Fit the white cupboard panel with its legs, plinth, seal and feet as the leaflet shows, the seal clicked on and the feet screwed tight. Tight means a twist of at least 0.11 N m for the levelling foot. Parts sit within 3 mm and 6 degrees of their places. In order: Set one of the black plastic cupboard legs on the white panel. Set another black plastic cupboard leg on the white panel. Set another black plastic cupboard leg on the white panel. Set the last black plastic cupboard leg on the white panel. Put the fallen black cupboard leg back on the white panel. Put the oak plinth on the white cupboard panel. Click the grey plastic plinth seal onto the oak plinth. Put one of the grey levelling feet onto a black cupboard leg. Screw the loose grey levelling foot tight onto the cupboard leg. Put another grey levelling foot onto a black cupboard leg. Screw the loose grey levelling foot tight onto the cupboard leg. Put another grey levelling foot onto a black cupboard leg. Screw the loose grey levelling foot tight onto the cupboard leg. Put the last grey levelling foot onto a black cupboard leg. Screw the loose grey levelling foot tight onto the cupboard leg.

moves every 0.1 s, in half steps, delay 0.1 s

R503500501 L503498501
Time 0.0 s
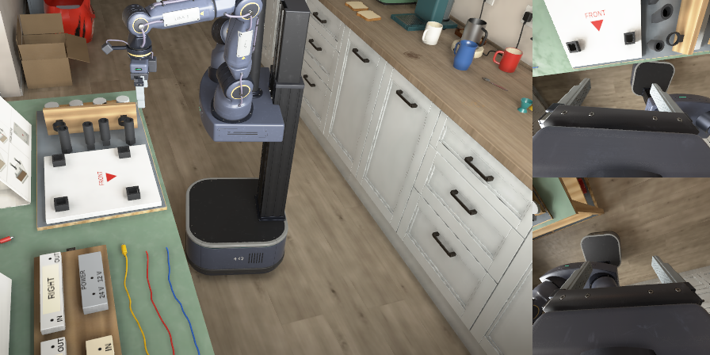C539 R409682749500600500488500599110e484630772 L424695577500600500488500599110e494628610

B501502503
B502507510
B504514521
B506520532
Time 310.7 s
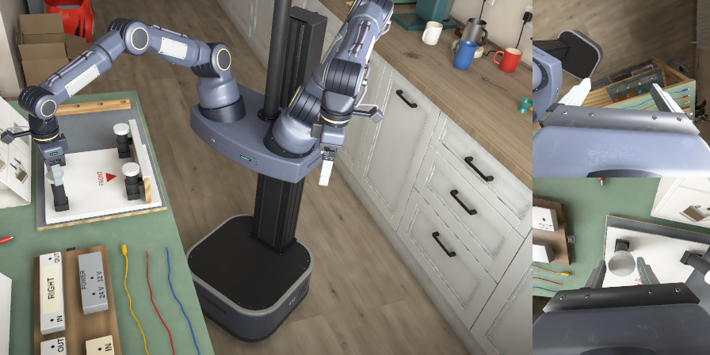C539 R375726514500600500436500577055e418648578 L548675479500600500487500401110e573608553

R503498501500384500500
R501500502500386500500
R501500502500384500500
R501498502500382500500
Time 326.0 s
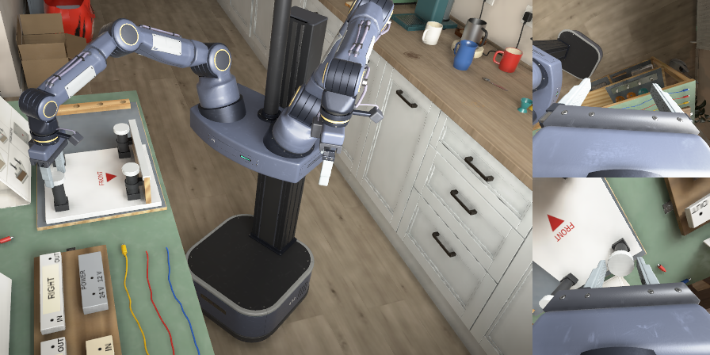C539 R375728514500600500495500400055e410652583 L548675479500600500487500401110e573608553

R501498502500404500500
R501498504500428500500
R501498502500462500500
R501498502500486500500
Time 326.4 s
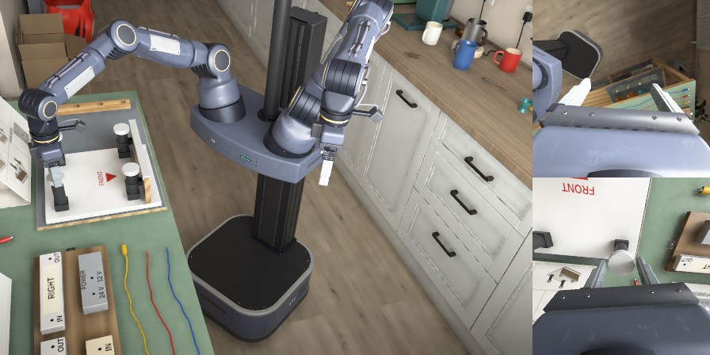C539 R375728514501600500554500416055e408654584 L548675479500600500487500401110e573608553

hold
R503500501498500501494
hold
hold
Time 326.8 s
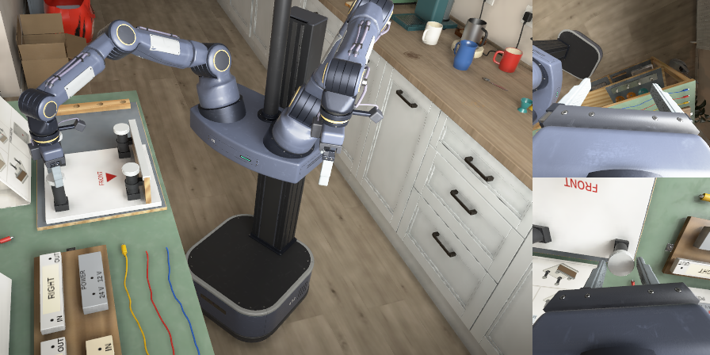C539 R375728514500600500556500417055e408654584 L548675479500600500487500401110e573608553

hold
R501498504500500500494
hold
R501498504500500500494
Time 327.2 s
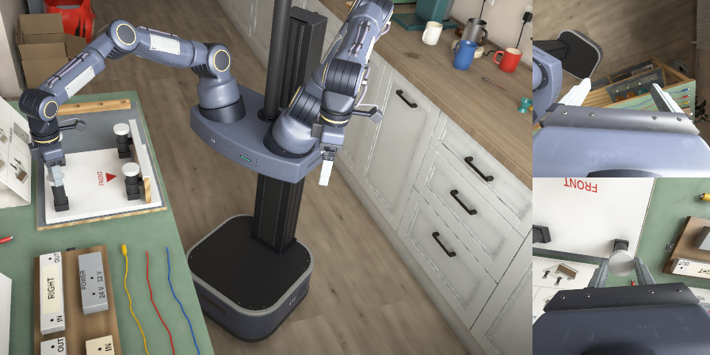C539 R375728514500600500556500417046e408654584 L548675479500600500487500401110e573608553

hold
R501498502500508500494
R501498502500546500500
R501498502500588500500
R501498502500612500500
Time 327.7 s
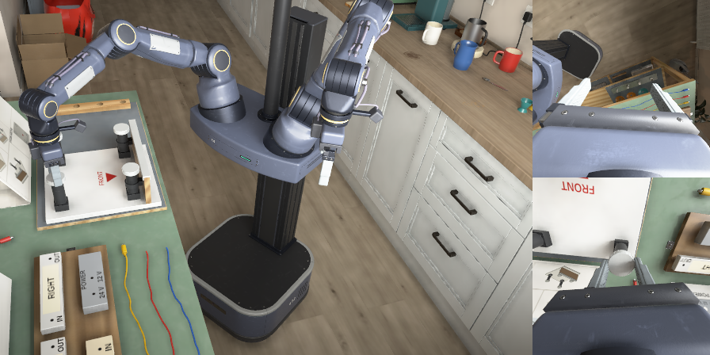C539 R375728514500600499545499411046e409654584 L548675479500600500487500401110e573608553

R501498502500616500500
R501498502500616500500
R501498502500618500500
R501498502500618500500
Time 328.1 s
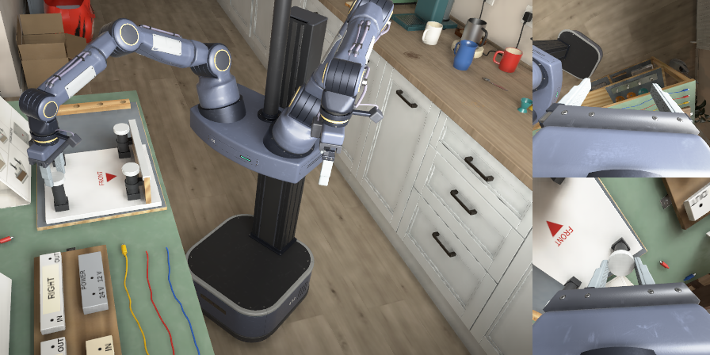C539 R375728514500600499466499406046e411652582 L548675479500600500487500401110e573608553

R501498502500616500500
R501498502500614500500
R501498502500614500500
R501498502498618501500
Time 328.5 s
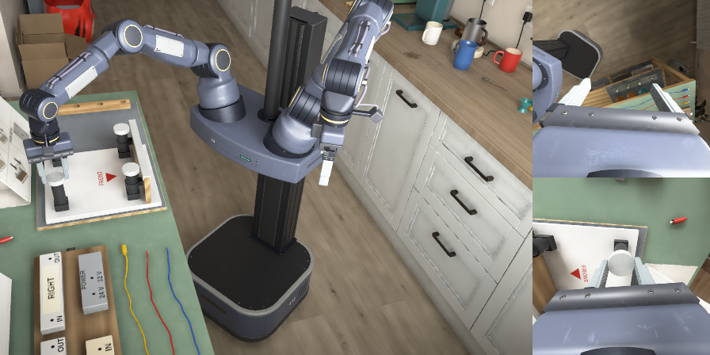C539 R375728514500600500408500462046e413651580 L548675479500600500487500401110e573608553

R501498502498620501500
R501498504498616501500
R501500502500618500500
R501500502499618498500
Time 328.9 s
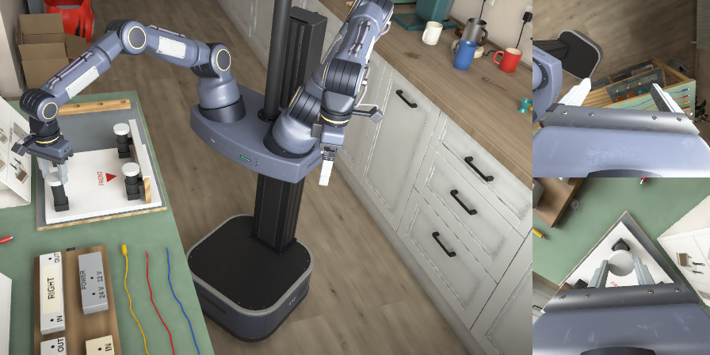C539 R375728514499600500410499543046e416649578 L548675479500600500487500401110e573608553

R501500502499616498500
R503498501498616501500e506498494
R503498501498618501500
R501498502498616501500
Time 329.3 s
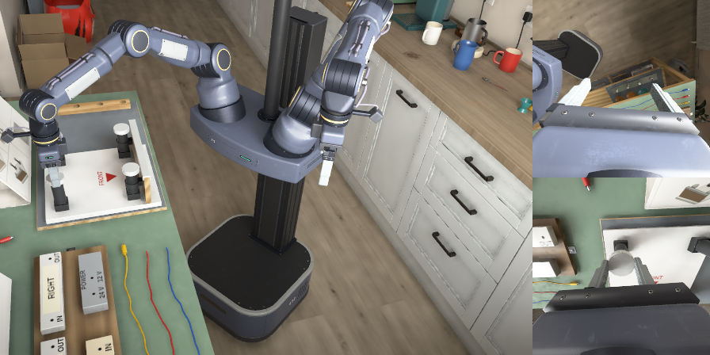C539 R375728514500600501472499596046e419649576 L548675479500600500487500401110e573608553

R501498502498616501500
R500498500498618501500
R500498500498618501500
R500498500498616501500
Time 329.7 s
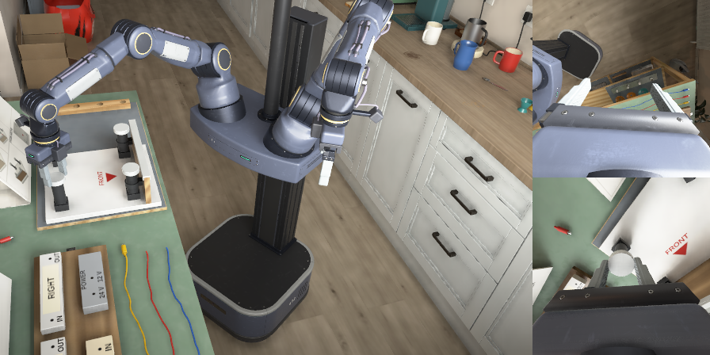C539 R375729514500600501552499585046e421649574 L548675479500600500487500401110e573608553

R501498502498618501500
R501498502498616501500
R501498502499614503500
R501498502501596502500
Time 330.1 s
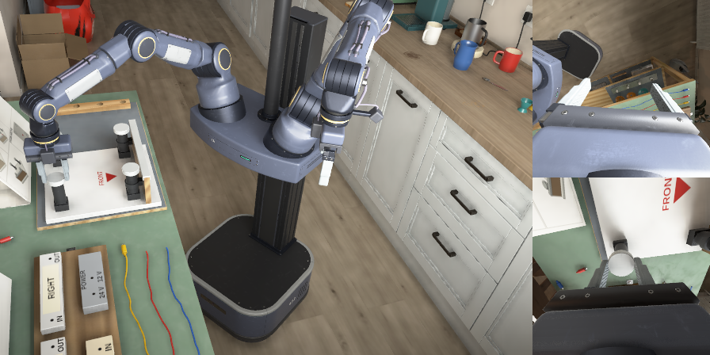C539 R375729514501600500598499519046e424649572 L548675479500600500487500401110e573608553

R499498503500574500500
R499498503500542500500
hold
hold
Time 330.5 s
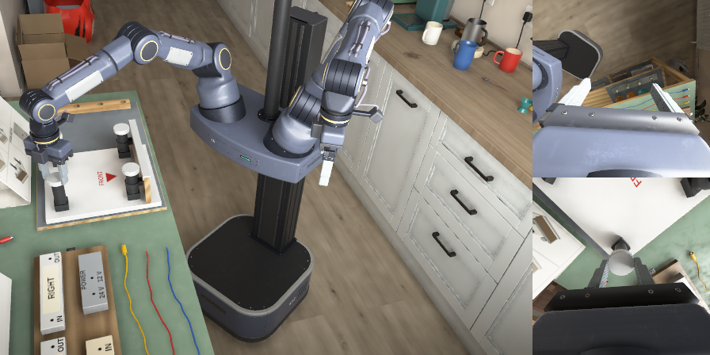C539 R375728514500600500595500469046e426649570 L548675479500600500487500401110e573608553

R501500504
R501500504500504500516
hold
hold
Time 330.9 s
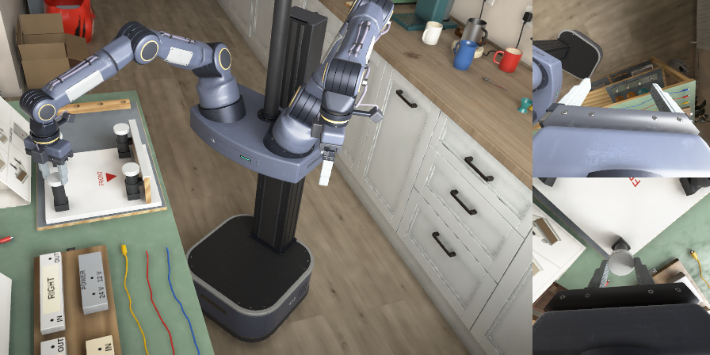C539 R375728514500600500595500467047e426649570 L548675479500600500487500401110e573608553

hold
hold
hold
R501464502
R502428506
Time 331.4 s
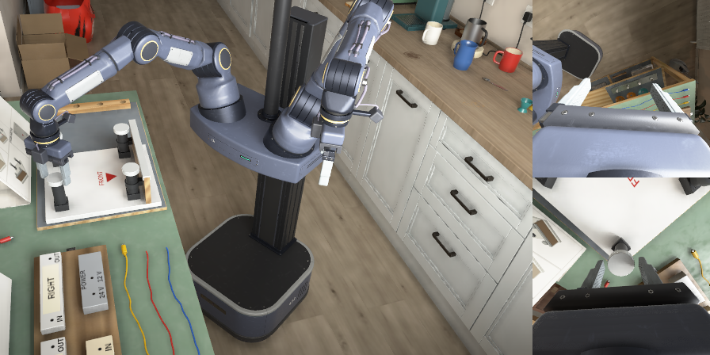C539 R375729514500600500594500466062e426649570 L548675479500600500487500401110e573608553

R511402515
R523402530
R536410545
R544422555
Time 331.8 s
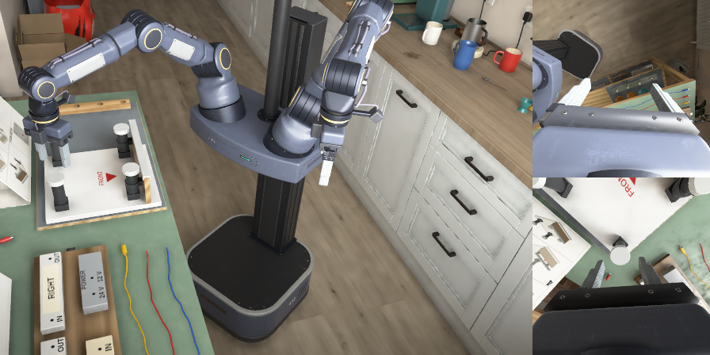C539 R377712517500600500594500466062e429640575 L548675479500600500487500401110e573608553

R543442553
R534462544
R520482527
hold
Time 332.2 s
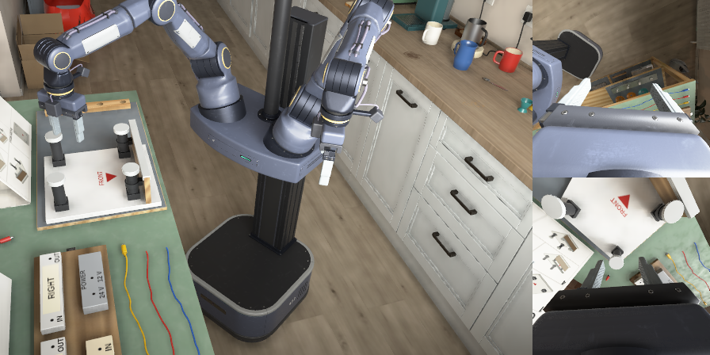C539 R385699527500600500594500466062e436625585 L548675479500600500487500401110e573608553

hold
hold
hold
hold
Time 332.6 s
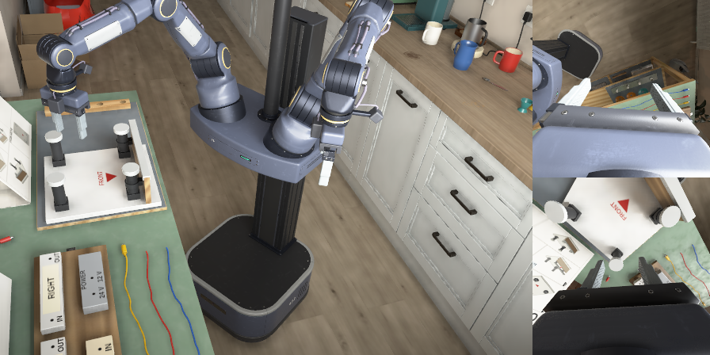C539 R386699528500600500594500466062e437624586 L548675479500600500487500401110e573608553

hold
hold
hold
hold
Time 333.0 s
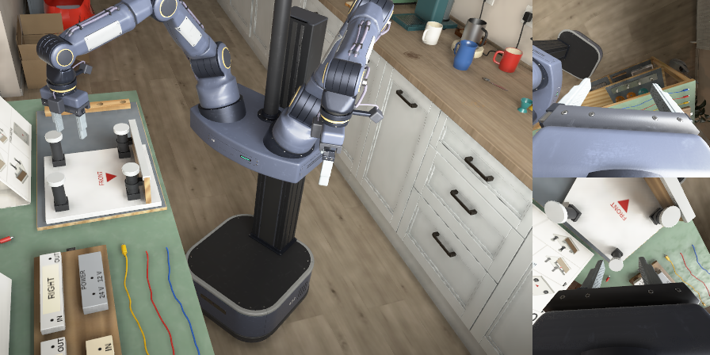C539 R386699528500600500594500466062e437624586 L548675479500600500487500401110e573608553

hold
hold
hold
hold
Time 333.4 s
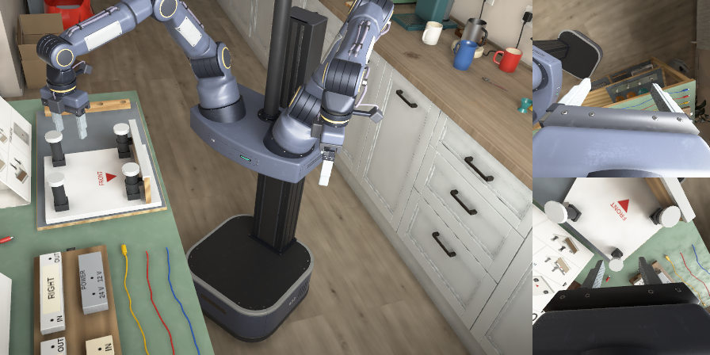C539 R386699528500600500594500466062e437624586 L548675479500600500487500401110e573608553

done
